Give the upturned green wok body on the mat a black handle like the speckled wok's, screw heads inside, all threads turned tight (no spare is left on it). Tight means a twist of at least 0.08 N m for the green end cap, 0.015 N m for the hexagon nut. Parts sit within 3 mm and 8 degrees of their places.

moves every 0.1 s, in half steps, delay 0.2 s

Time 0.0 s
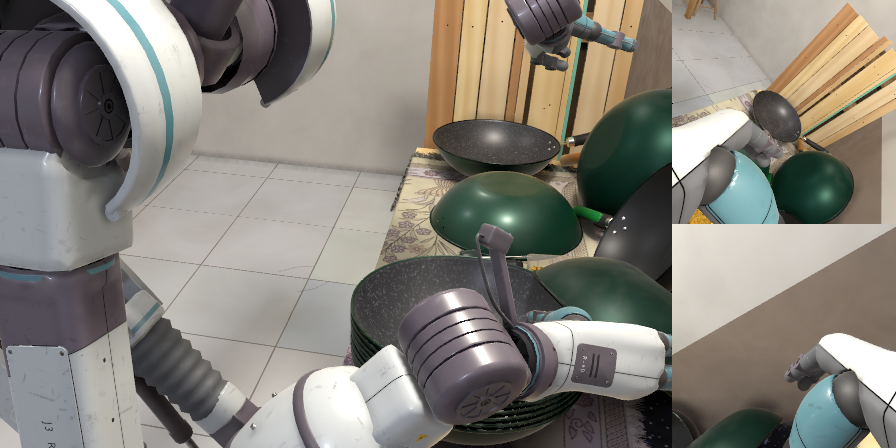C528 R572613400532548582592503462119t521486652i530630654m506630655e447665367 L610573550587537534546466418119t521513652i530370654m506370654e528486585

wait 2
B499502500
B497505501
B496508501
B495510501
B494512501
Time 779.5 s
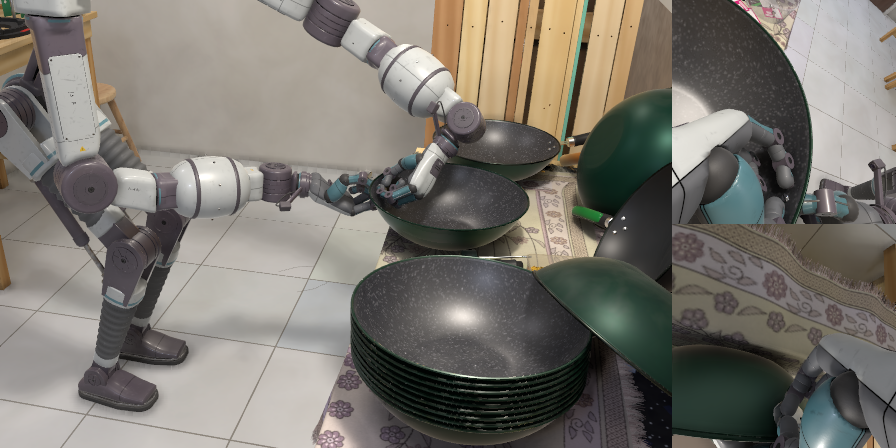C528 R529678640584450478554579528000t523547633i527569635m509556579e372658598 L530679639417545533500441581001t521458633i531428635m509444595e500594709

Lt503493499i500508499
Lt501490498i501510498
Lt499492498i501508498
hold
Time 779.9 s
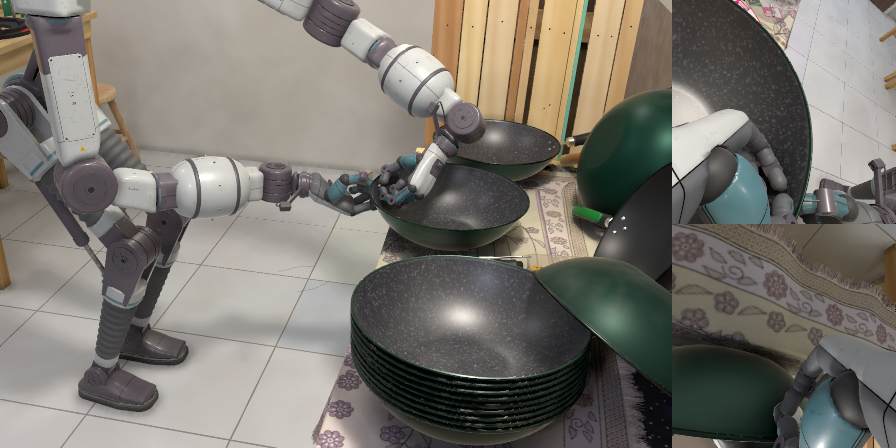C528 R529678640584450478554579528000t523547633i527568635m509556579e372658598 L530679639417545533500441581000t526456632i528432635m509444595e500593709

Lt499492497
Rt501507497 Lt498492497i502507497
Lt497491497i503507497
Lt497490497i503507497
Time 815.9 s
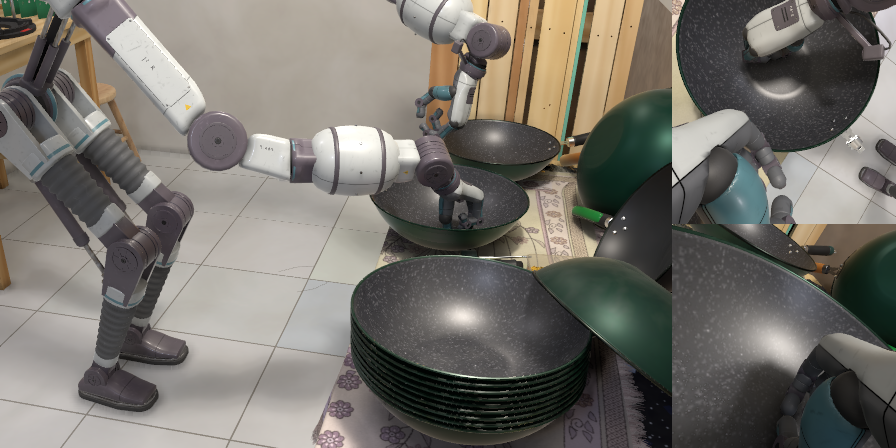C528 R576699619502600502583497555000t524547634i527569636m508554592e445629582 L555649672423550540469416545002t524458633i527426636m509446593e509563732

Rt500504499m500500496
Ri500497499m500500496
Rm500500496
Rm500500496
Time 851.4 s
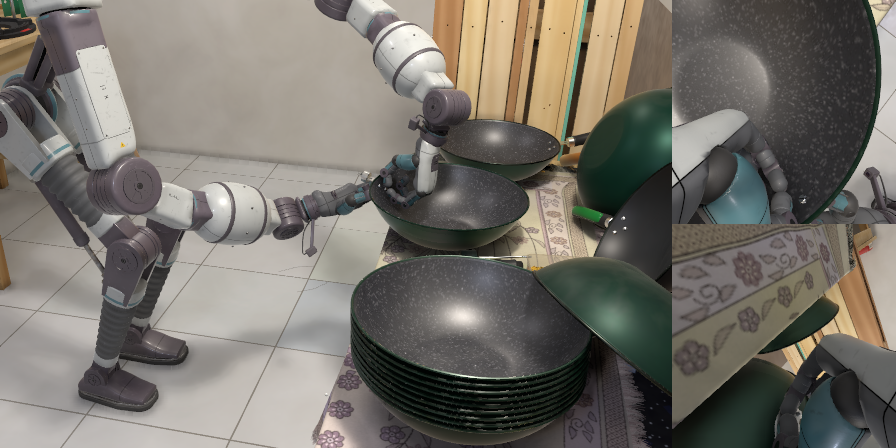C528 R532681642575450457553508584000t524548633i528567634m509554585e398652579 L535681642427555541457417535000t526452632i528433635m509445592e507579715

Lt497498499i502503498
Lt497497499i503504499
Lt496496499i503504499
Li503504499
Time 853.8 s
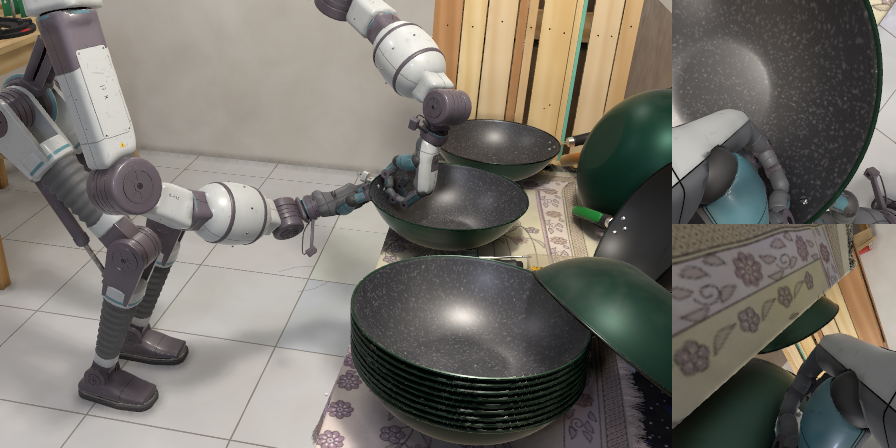C528 R532681642575450457553508584000t524548633i528567634m509554585e398652579 L535681642427555541457417535000t522450632i530435634m509445592e507579715

Li501503499
Lt496502501i502498501
Lt494505501i504495501
Lt495506501
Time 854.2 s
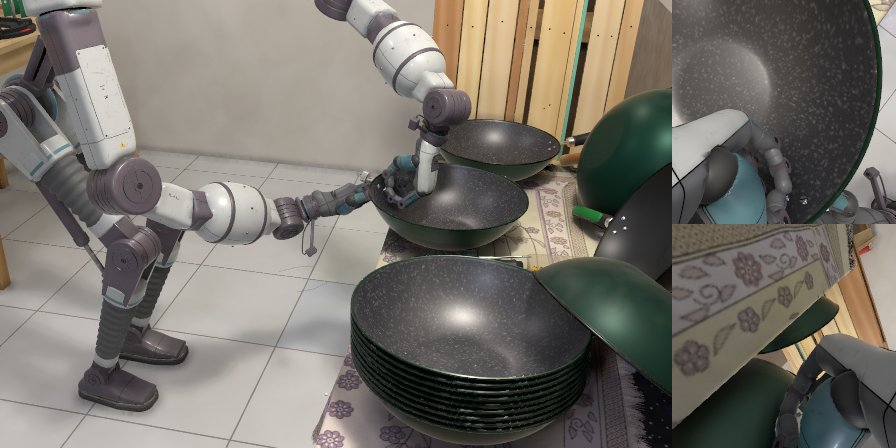C528 R532681642575450457553508584000t524548633i528567634m509554585e398652579 L535681642427555541457417535000t520449632i533436634m509445592e507579715

Lt499506501i501495501
Lt504506500i496495500
Lt508505500i493496500
Lt508504500i492497500
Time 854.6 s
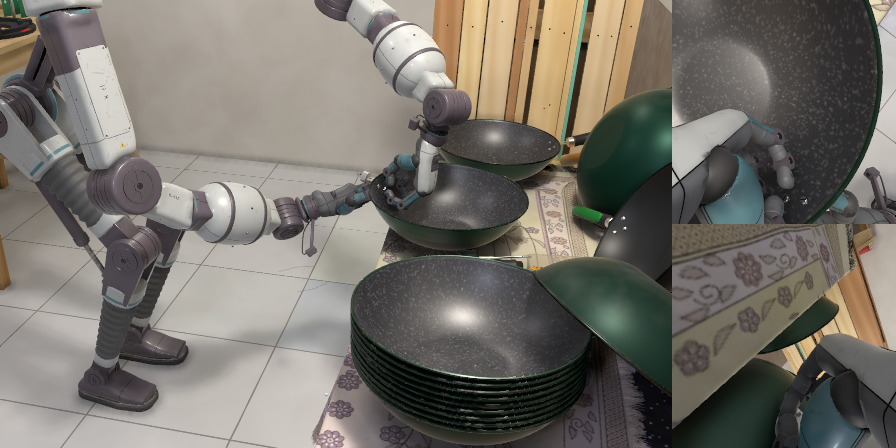C528 R532681642575450457553508584000t524548633i528567634m509554585e398652579 L535681642427555541457417535000t516455633i535430635m509445592e507579715

Lt506500500i495501500
Lt503495499i498504499
Lt502492499i501507499
Lt500492498i501507498
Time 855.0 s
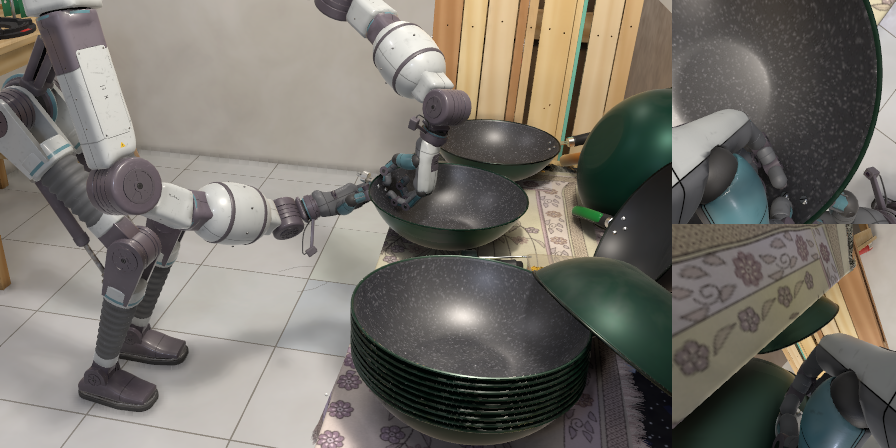C528 R532681642575450457553508584000t524548633i528567634m509554585e398652579 L535681643427555541457417535002t524458633i527428635m509445592e507579715

hold
Lt499497499
hold
hold
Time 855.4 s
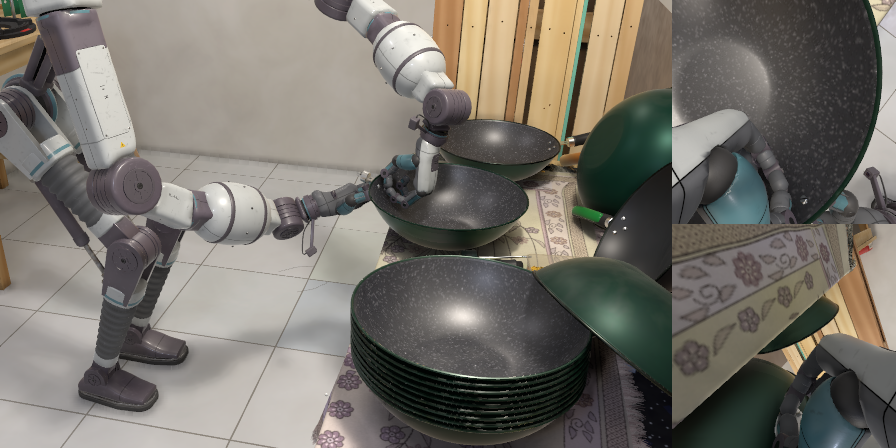C528 R532681642575450457553508584000t524548633i528567634m509554585e398652579 L535681642427555541457417535000t525451632i528434634m509445592e507579715

hold
Lt499499500
Li501502500
hold
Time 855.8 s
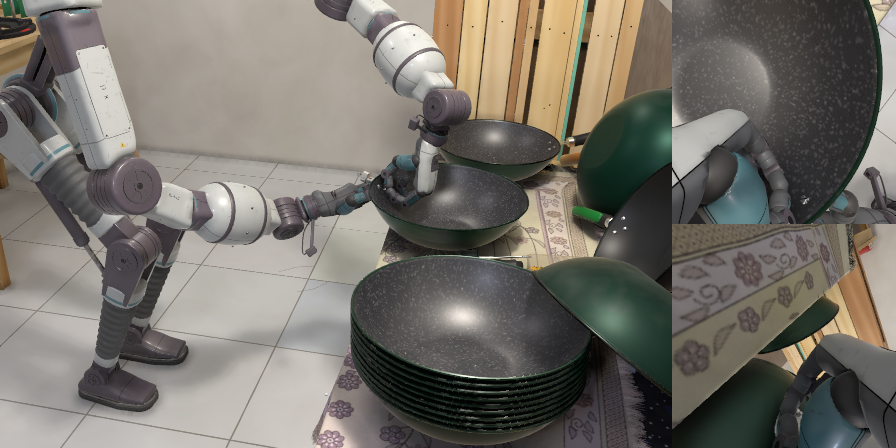C528 R532681642575450457553508584000t524548633i528567634m509554585e398652579 L535681643427555541457417535000t524451632i528434634m509445592e507579715

Lt500499500
Lt500502500i500498500
Lt499506500i501494500
Lt498507501i500493501
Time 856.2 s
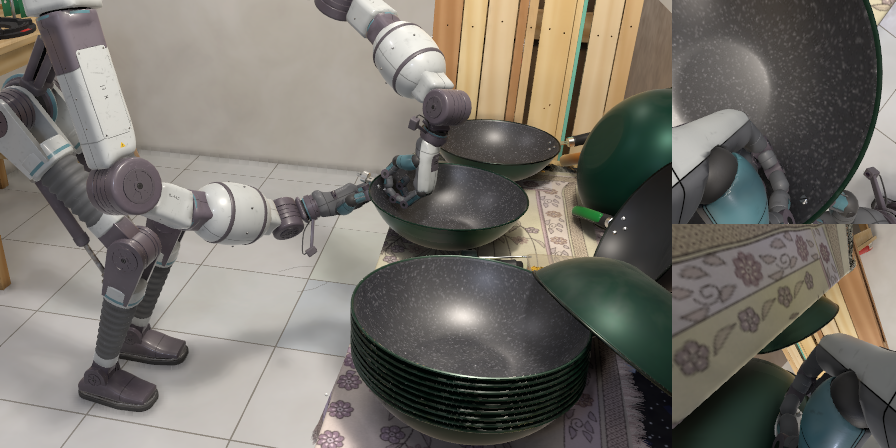C528 R532681642575450457553508584000t524548633i528567634m509554585e398652579 L535681642427555541457417535000t524452633i529434634m509445592e507579715

hold
Lt500503501
hold
Lt501501500i499499500
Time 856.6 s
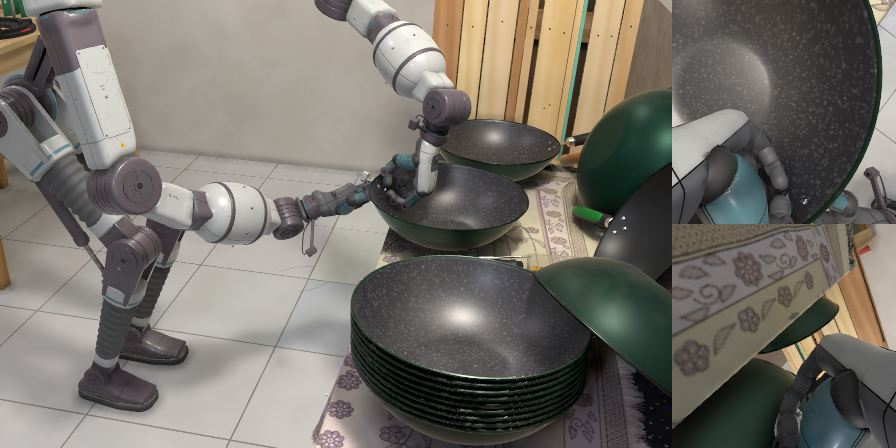C528 R532681642575450457553508584000t524548633i528567634m509554585e398652579 L535681642427555541457417535002t522458633i529427635m509445592e507579715

Lt500499500i500499500
Lt501500500i499499500m500501501
Li498498500
hold
R478514513t500499500i500501500m500500501 L504498499i499499500
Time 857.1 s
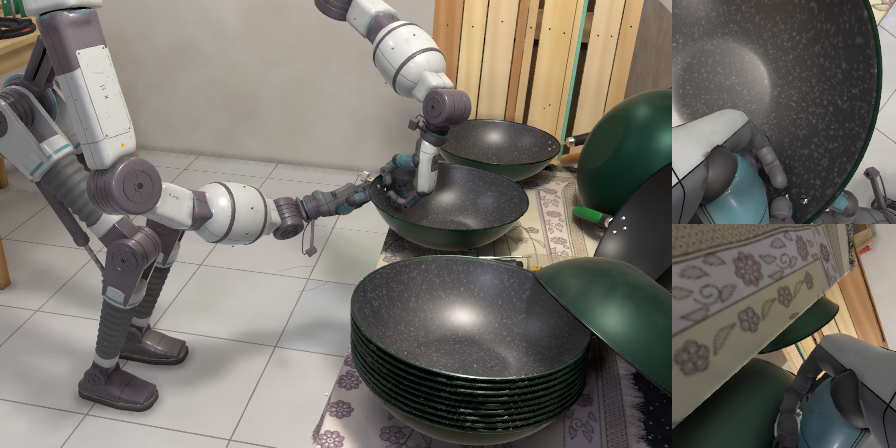C528 R532681642575450457553508584000t524548633i528567634m509554585e398652579 L535681643427555541457417535002t524458633i528426635m509445593e507579715

R445536531t500496501i499505501m500500503 L509494496
R430548536505502503500t500493501i499508501m500501505 L513490491
R436542529509504506500t500492501i499508501m500501505 L513488491
R458526516509504506500m500500503 L515488491
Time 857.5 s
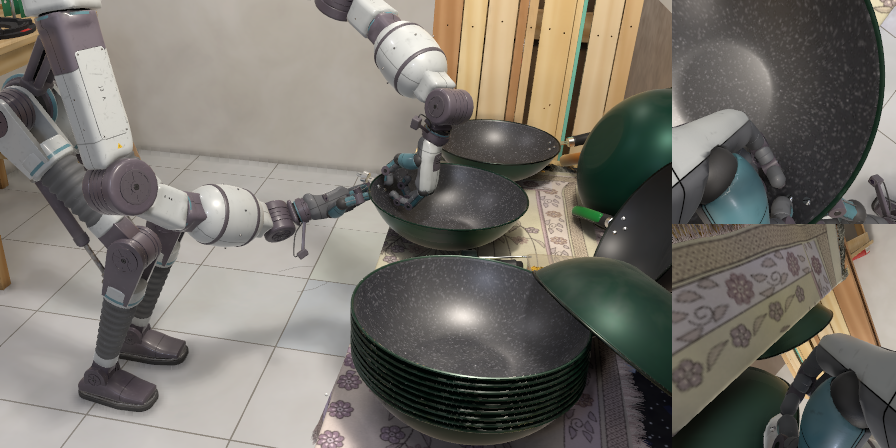C528 R523687647576451456553507584000t524545633i527571635m509554588e393654582 L536680642427555541457417535003t524459633i527425635m509446593e507578714

R481512508t500497500m500500503 L515490491
Ri500501500 L511492494
hold
hold
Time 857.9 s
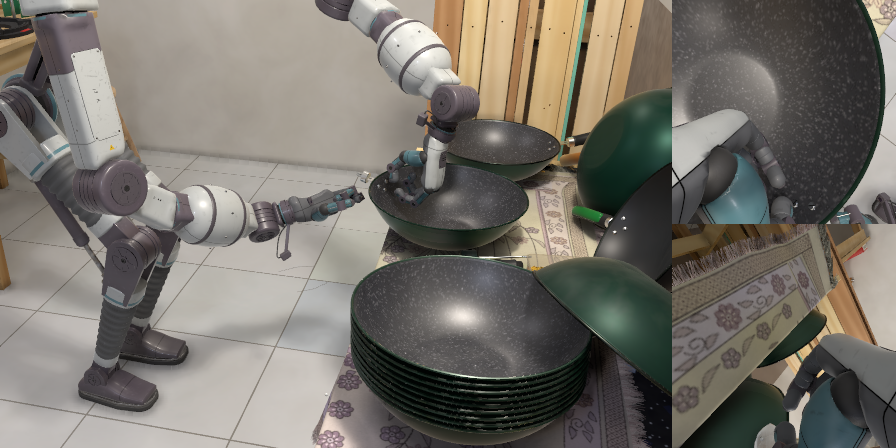C528 R517691649576455453555505584006t524540633i526576636m509555592e389655585 L539678640427555541457417535003t524459633i527425635m509446593e507578711

hold
R488508500514504507500
R475516499526508517500
R469518500531510520500
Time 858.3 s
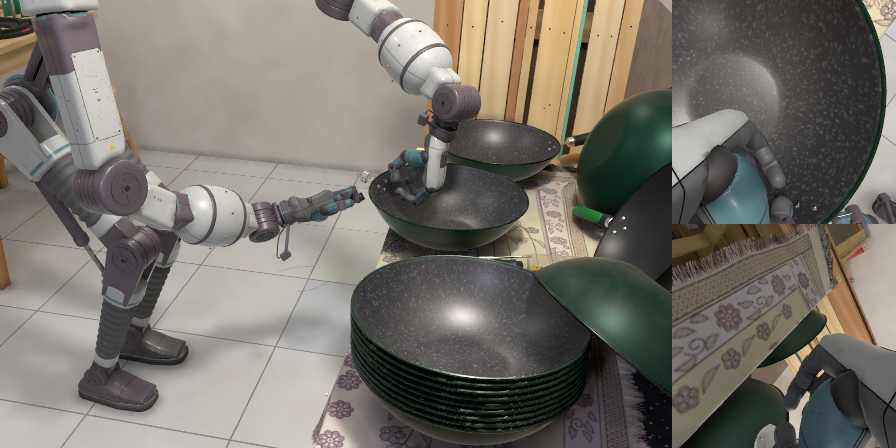C528 R515692649577462449556502583006t524539633i527577636m509555592e387656586 L539678640427555541457417535003t524459633i527425635m509446593e507578711

R471516498531510520500
R473518497533510520500
R473520497531510520500
R473518497531510520500
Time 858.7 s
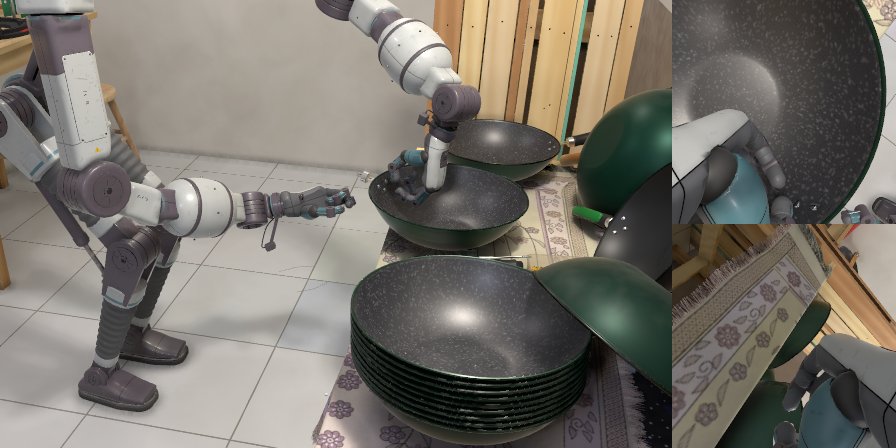C528 R510697648577484438562493578006t524539633i527577636m509555592e377657590 L539678640427555541457417535003t524459633i527425635m509446593e507578711

R472518493531510520500
R473518487531510520500
R472520481531510520500
R471520477531510520500
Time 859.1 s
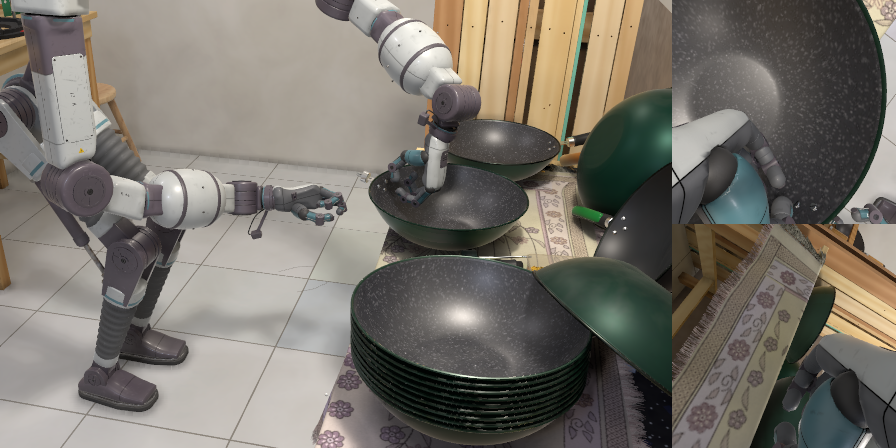C528 R503703646572514432570485570006t524539633i527577636m509555592e366658593 L539678640427555541457417535003t524459633i527425635m509446593e507578711

R471522475530510518500
R470522473530510518500
R472522471531510520500
R472522471531510520500
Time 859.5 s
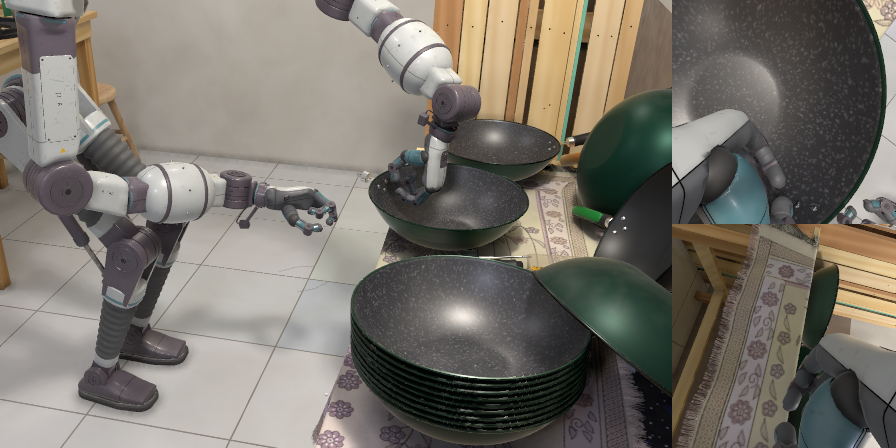C528 R497708641564536432576481562006t524539633i527577636m509555592e356657594 L539678640427555541457417535003t524459633i527425635m509446593e507578711

R472522471531510520500
R474522471531510520500e474494481
R474522471531510520500e484494469
R473522469531510520500e485494468
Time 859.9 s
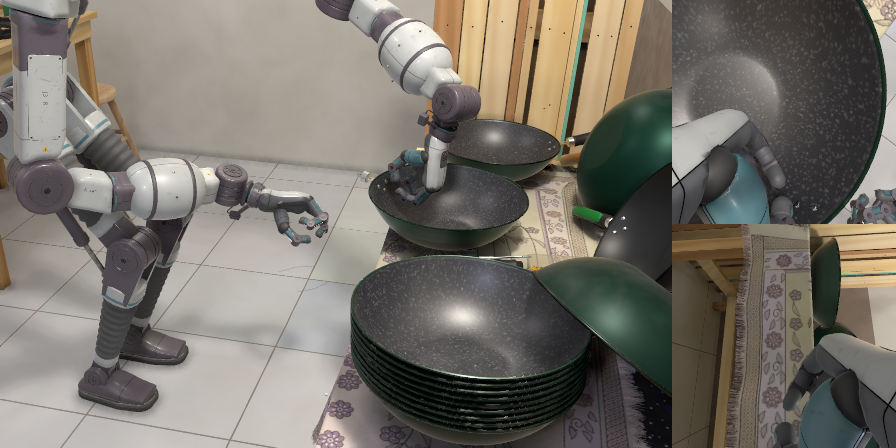C528 R489715634550563441584480550006t524539633i527577636m509555592e348656592 L539678640427555541457417535003t524459633i527425635m509446593e507578711

R471524469531510520500e484492469
R473524469531510520500
R473526467529510521500
R473524467531510520500
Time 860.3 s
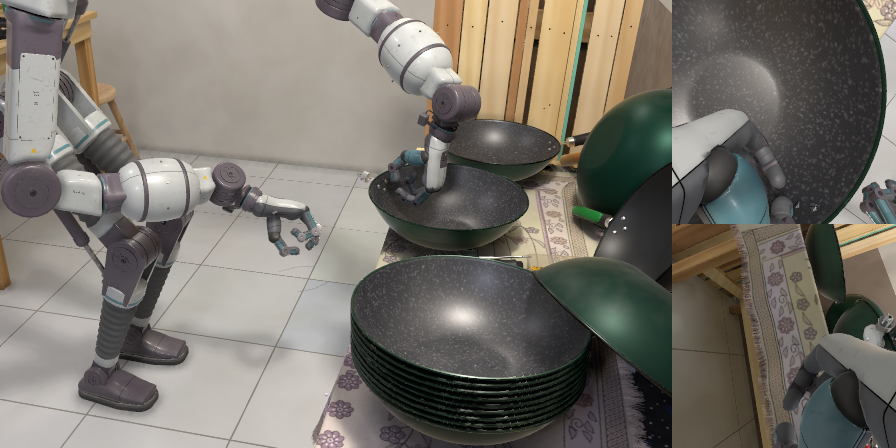C528 R483721628535582454590482539006t524539633i527577636m509555592e345654585 L539678640427555541457417535003t524459633i527425635m509446593e507578711

R473526467531510520500
R475526466531510520500
R473526467531510520500
R473526467531510520500
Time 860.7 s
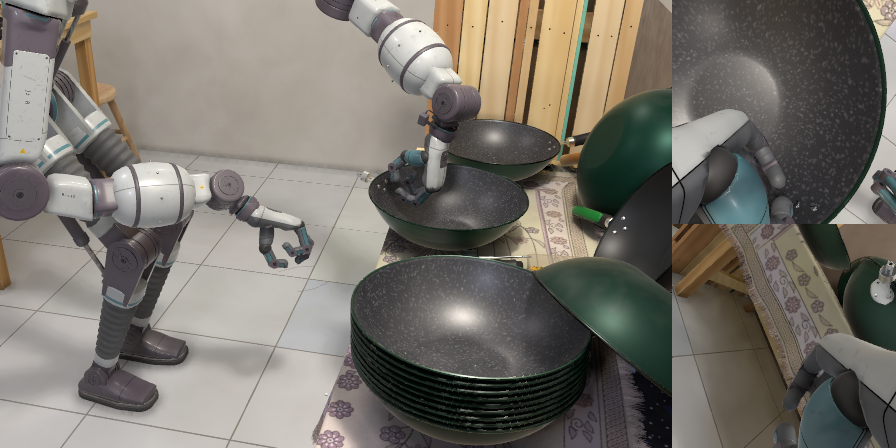C528 R477726622522593470595488530006t524539633i527577636m509555592e344652575 L539678640427555541457417535003t524459633i527425635m509446593e507578711

R473528467531508520500
R473528467531508522500
R475526466529510521500
R485516478519506513500
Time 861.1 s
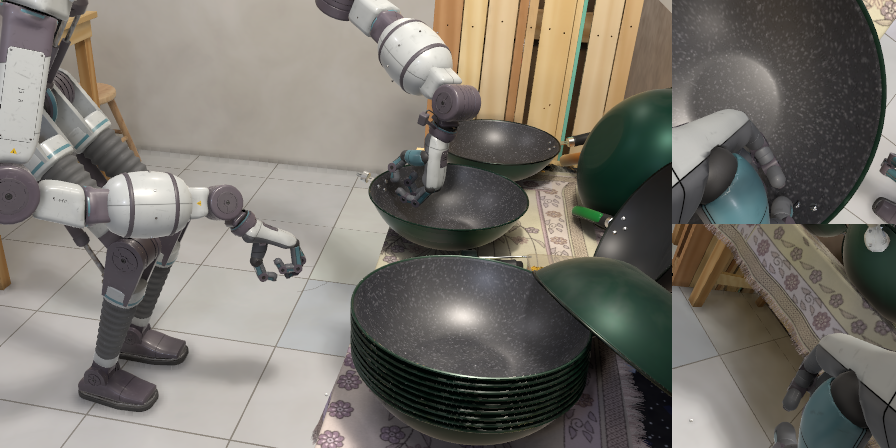C528 R470733616506599492598496521006t524539633i527577636m509555592e345648563 L539678640427555541457417535003t524459633i527425635m509446593e507578711

R495506493
hold
hold
hold
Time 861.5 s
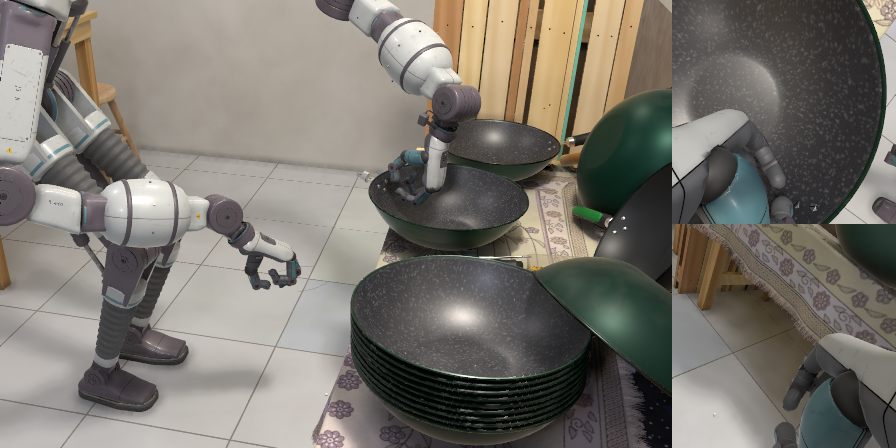C528 R468735614500600500598500519006t524539633i527577636m509555592e345647558 L539678640427555541457417535003t524459633i527425635m509446593e507578711

R500502500
R498506500
R498510500e495512507 Le505498503
R498514500e492518512 L500498500e507502507
R498518500e494522511 Le506506509
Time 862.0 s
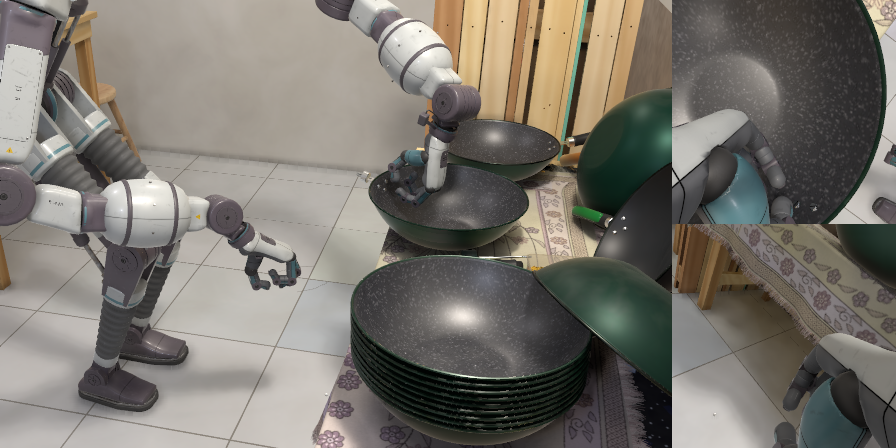C528 R468735614500600500598500519006t524539633i527577636m509555592e345647559 L539678640427555541457417535003t524459633i527425635m509446593e508577711

R500518500e496522509 Le506506509
R500522502e496524509 Le506510511
R500524502e496528511 Le506512511
R500528500e496530509 Le508512511
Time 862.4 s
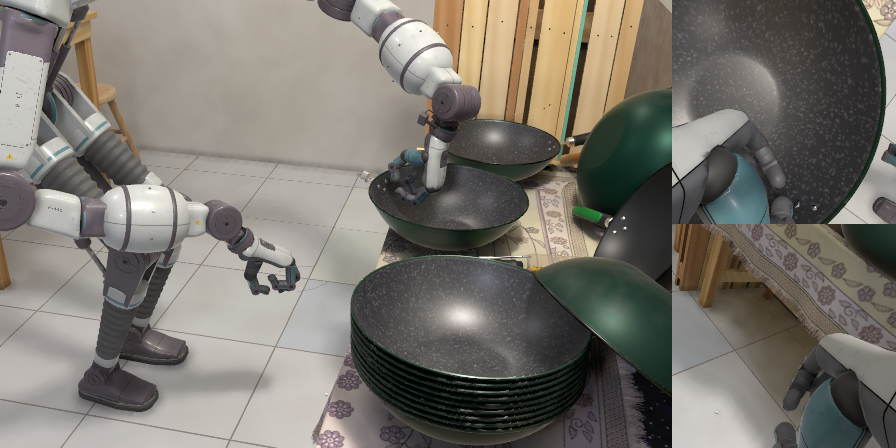C528 R467740614500600500598500519006t524539633i527577636m509555592e344652561 L539678640427555541457417535003t524459633i527425635m509446593e509579714

R500532498e496532509 Le509514513
R502534498e496534509 Le509516515
R500536500e496536511 L500498500e509518515
R500538502e496538511 Le509518515
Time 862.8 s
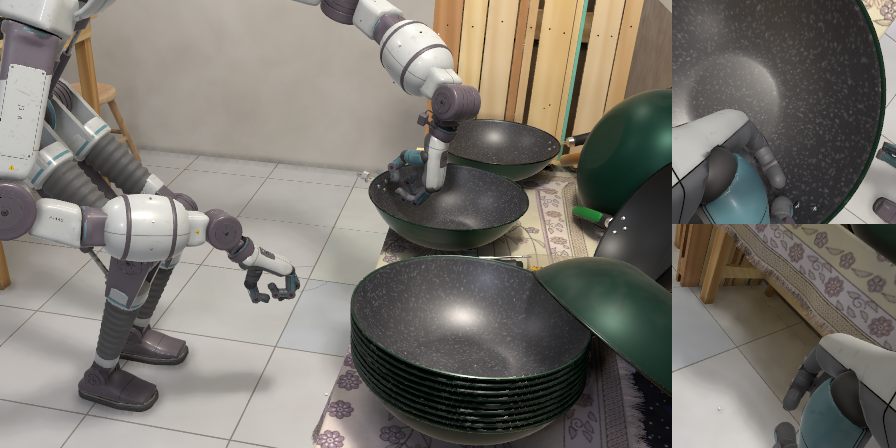C528 R467747614500600500598500519006t524539633i527577636m509555592e343659563 L539678640427555541457417535003t524459633i527425635m509446593e511582717

R500540502e498540511 Le509518515
R500542500e498540509 Le509520515
R500542498e498540509 Le509520515
R500544498e498540511 Le511520512
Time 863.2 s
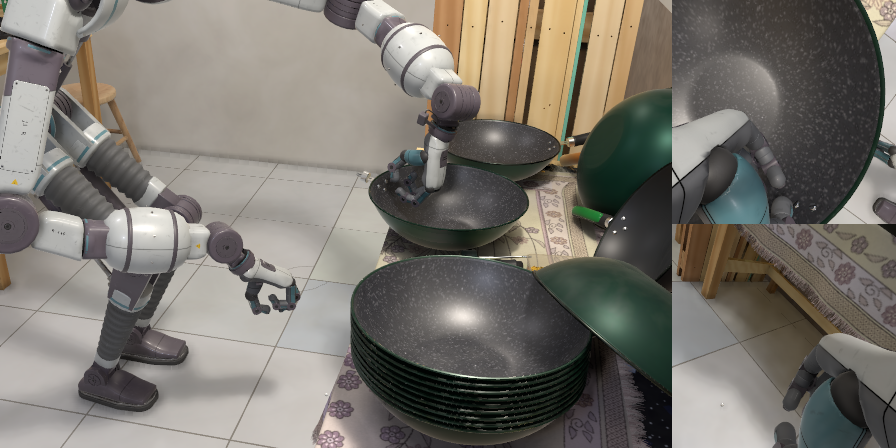C528 R467755615500600500598500519006t524539633i527577636m509555592e342668565 L539678640427555541457417535003t524459633i527425635m509446593e513586720

R500546500e498540511 Le511520512
R500546502e498542511 Le509522515
R500546500e498542511 Le511524514
R500546500e498542509 Le511524512
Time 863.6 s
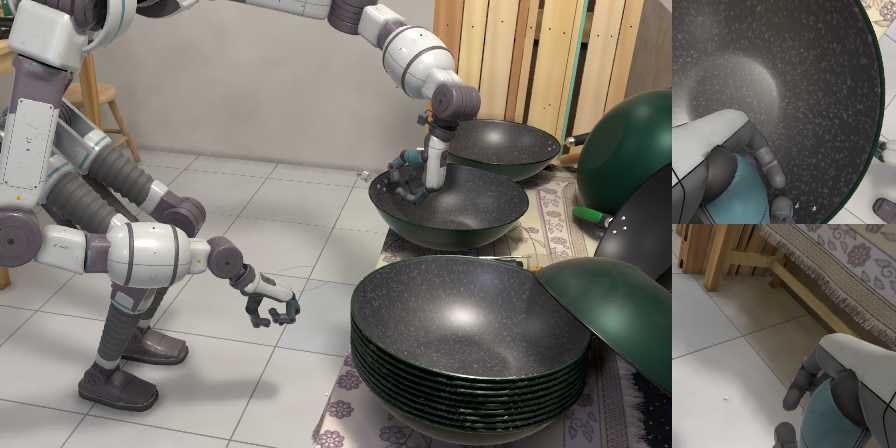C528 R467765614500600500598500519006t524539633i527577636m509555592e342676567 L539677640428555541457417535003t524459633i527425635m509446593e515591723

R502542500e500542508 L500498500e511522512
R502540500e499542506 Le511524512
R500542500e499542506 Le511524512
R500540500e497542507 Le510526510
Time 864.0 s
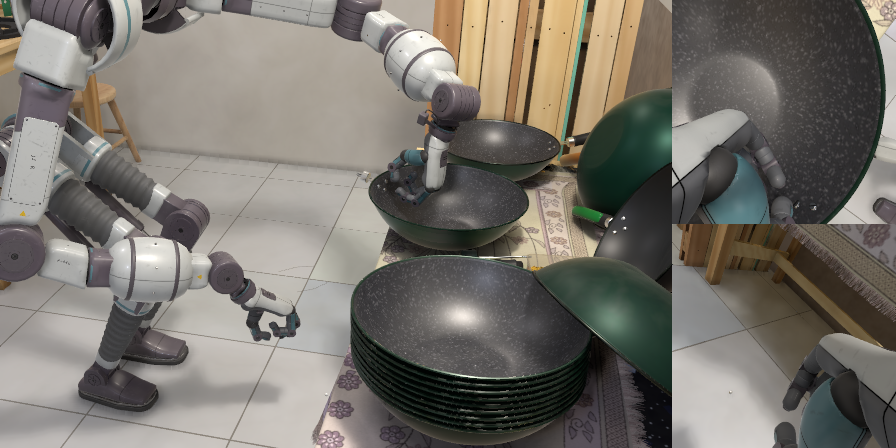C528 R467775614500600500598500519006t524539633i527577636m509555592e341686569 L539677640428555541457417535003t524459633i527425635m509446593e517596726

R500538500e497542507 L500500500e510526510
R500538500e497542507 Le512526510
R502538500e497542507 L500502500e512526510
R502536500e497542505 Le512526510
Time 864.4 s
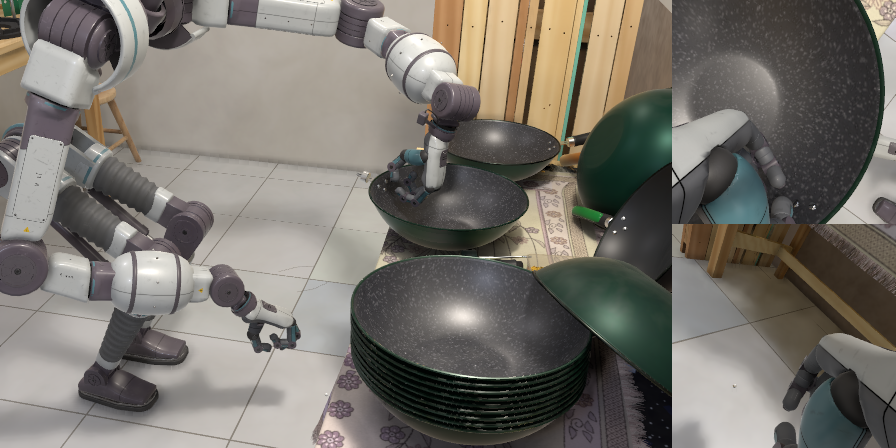C528 R467783614500600500598500519006t524539633i527577636m509555592e341695570 L539677640427555541457417535003t524459633i527425635m509446593e520601729

R500532502e496542503 Le512526510
R500528502e497538505 Le512524508
R500526500e497530507 Le509520506
R500524498e497524507 Le507516503
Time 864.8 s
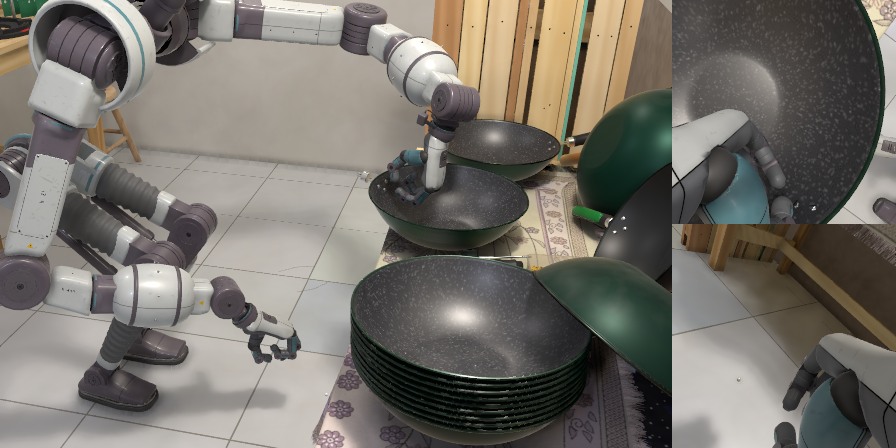C528 R467792614500600500598500519006t524539633i527577636m509555592e340704571 L539678640427555541457417535003t524459633i527425635m509446593e522607731

R500520500e499522506 Le507514503
R502516500e499518504 L500504500
R502514500e499514504
R500510500e499510506
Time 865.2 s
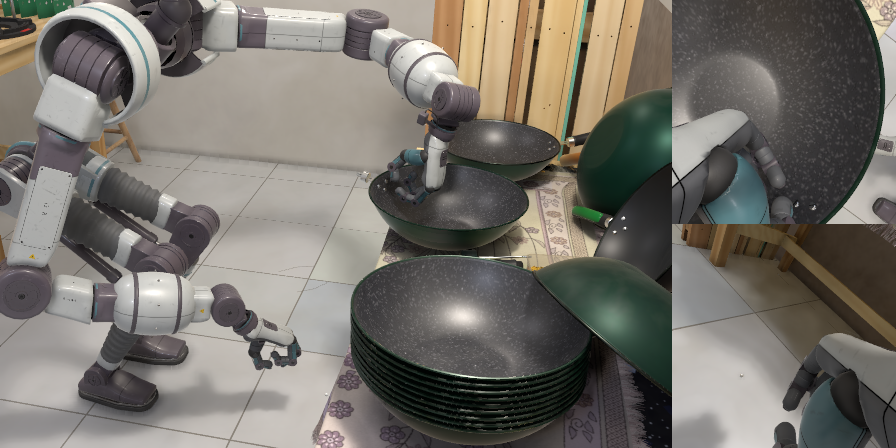C528 R468796614500600500598500519006t524539633i527577636m509555592e340708572 L539678640427555541457417535003t524459633i527425635m509446593e523610732

R500506500e497506507
Re499504504
hold
hold
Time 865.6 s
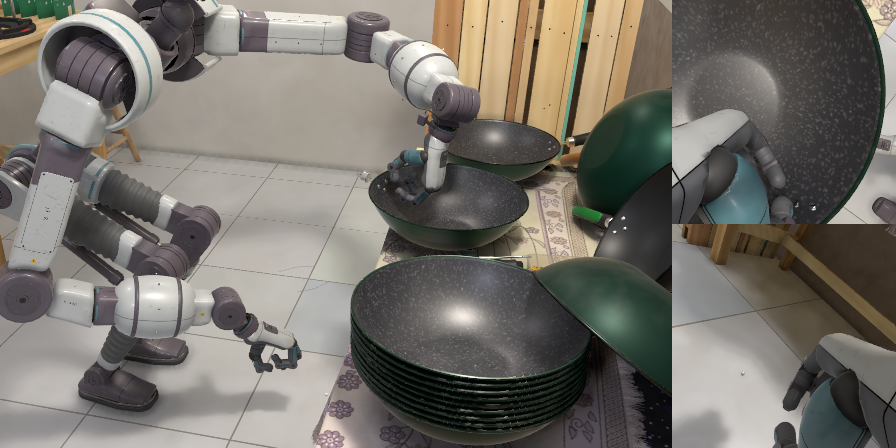C528 R468797614500600500598500519006t524539633i527577636m509555592e340710573 L539678640427555541457417535003t524459633i527425635m509446593e524611732

hold
R521522514t500502499i500499499
R542542528t500504499i500497499m500500498
R552548535502500498500t500501500i500499500m500500501
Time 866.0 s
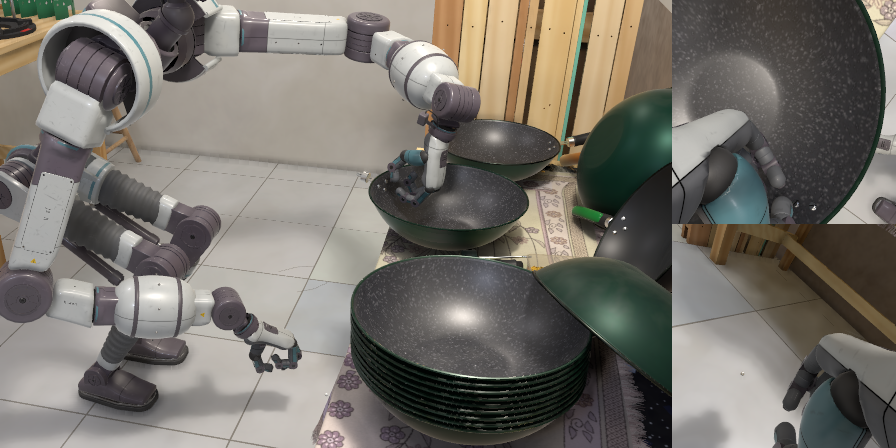C528 R469799615500600500598500519006t524540633i527576635m509555592e341711574 L539678640427555541457417535003t524459633i527425635m509446593e524611732

R551546533t500502499i500498499m500500499
R551546531t500503499i500497499m500500496e557522529
R549546533500502498500m500499496e561518520
R549548533t500499501i500501501m500500502e564516516
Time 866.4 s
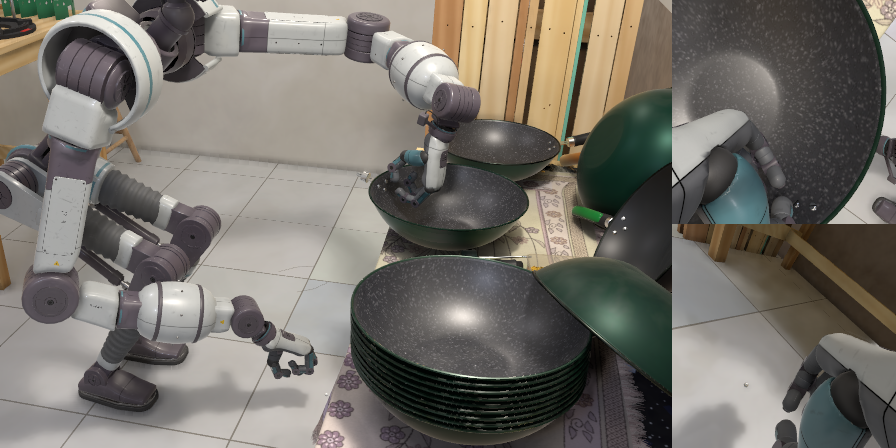C528 R481809622501600500598499519001t524543632i527574634m509555591e354717582 L539678640427555541457417535003t524459633i527425635m509446593e524611732

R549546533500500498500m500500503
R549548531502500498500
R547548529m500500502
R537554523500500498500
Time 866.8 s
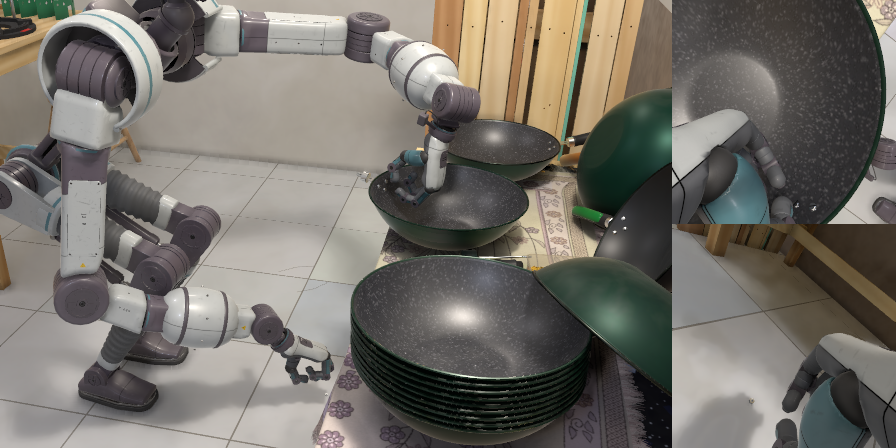C528 R492820629502600500598498518002t524542633i527575635m509554592e368720587 L539678640427555541457417535003t524459633i527425635m509446593e524611732

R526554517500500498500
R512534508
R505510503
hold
